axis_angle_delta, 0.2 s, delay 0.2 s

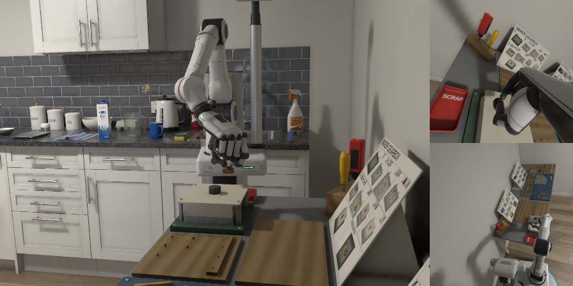R 577 28 143, 2 -1 -100, 54 84 0, 4, tips 24 47 154, 25 82 157, 9 63 89, -15 60 80, -31 60 72. Base. Camera 1970 42 471, -98 -4 -17, -4 100 -2

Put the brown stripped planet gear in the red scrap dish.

position: -9.2 1.8 -4.1; rotation: 0.03 0.15 0.99 5.6; gripper: 0.0; thumb: 0.1 1.0 -0.4; index: 0.1 -0.9 -0.4; middle: 0.0 0.0 0.0; ring: 0.0 0.0 0.0; little: 0.1 0.0 0.0
base: 0.0 0.0 0.0
